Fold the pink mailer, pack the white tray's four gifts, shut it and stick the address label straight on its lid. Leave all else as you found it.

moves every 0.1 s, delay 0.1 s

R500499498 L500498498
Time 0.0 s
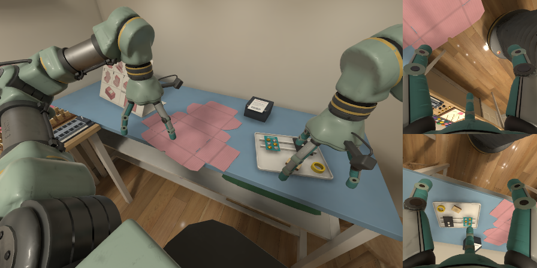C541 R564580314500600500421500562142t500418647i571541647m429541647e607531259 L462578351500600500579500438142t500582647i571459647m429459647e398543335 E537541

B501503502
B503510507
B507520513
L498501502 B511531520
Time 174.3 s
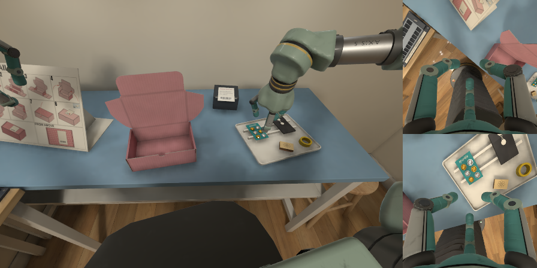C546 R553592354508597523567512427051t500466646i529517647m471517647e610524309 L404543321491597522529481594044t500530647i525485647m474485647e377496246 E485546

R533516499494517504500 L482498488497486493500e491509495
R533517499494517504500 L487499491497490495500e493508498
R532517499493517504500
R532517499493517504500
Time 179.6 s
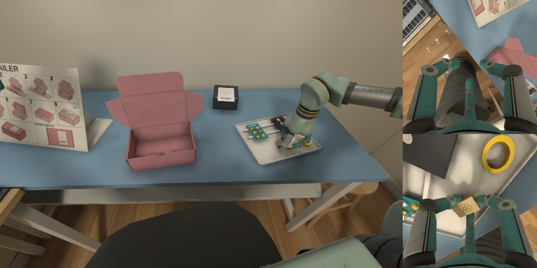C546 R581621354500600500522500402033t500473646i518510645m478514646e624547300 L398543317496599517510484598044t500530647i525485647m474485647e374499243 E485546

R500466499
R500476499
hold
Ri496498499m509489495
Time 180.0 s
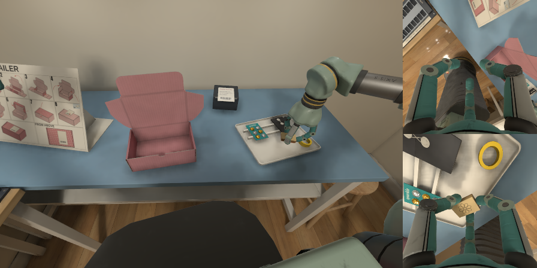C546 R581612354500600500522500402033t500473646i518511645m478513646e624544298 L398543317496599517510484598044t500530647i525485647m474485647e374499244 E485546

hold
hold
R490491498e494493507
R480483497500501500500i497499499e491488510
R472476496500502500500
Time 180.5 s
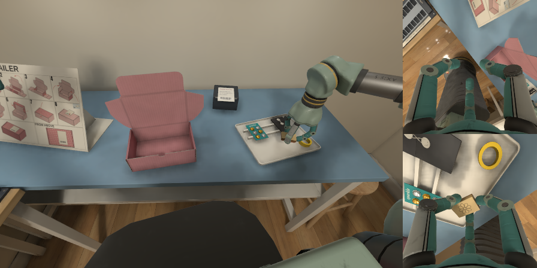C546 R581611354500600500522500402033t500473646i518511645m477513646e624544299 L398543317496599517510484598044t500530647i525485647m474485647e374499243 E485546

R470475495500503500500
R469477495500503500500
R467479495500503500500
R466481495500503500500i498499499
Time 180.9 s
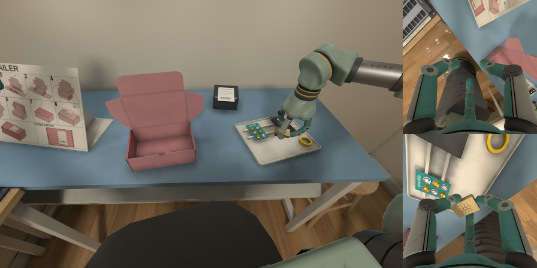C546 R571604353500600500519500402033t500473646i518511646m477513646e621539302 L398543317496599517510484598044t500530647i525485647m474485647e374499243 E485546

R466482495500503500500
R465485495500503500500
R464488495500503500500
R463491495500503501500
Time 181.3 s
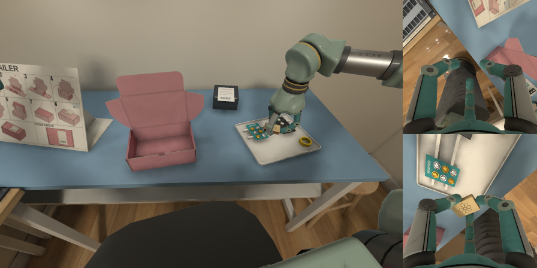C546 R560598352500600500516500401033t500473646i518511645m477513646e615535308 L398543317496599517510484598044t500530647i525485647m474485647e374499243 E485546

R463492495500503501500
R463494495500503501500
R463496494500503500500e473491520
R463498494500503500500
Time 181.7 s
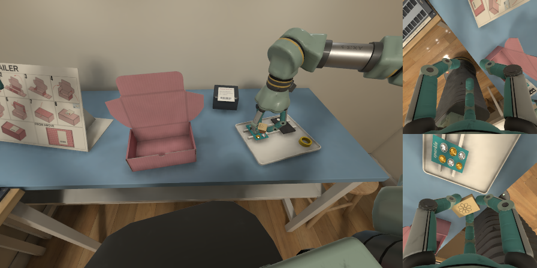C546 R548596350500600500512500401033t500473646i518511645m477513646e608532314 L398543317496599517510484598044t500530647i525485647m474485647e374499243 E485546

R463498495500503500500
R462498495500503501500i499499500
R462498495500504501500
R462499495
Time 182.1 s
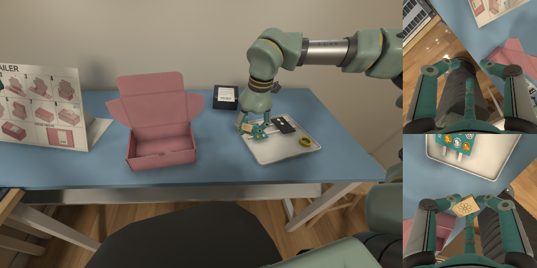C546 R535596349500600500509500400033t500473646i518511646m477513646e599530321 L398543317496599517510484598044t500530647i525485647m474485647e374499243 E485546

R463499495500503500500t499507498i499500500m508491496
R463499495500503500500t500506498i500500499m506493497
R463499495500503500500m507492497
R463499495500503500500m508492496
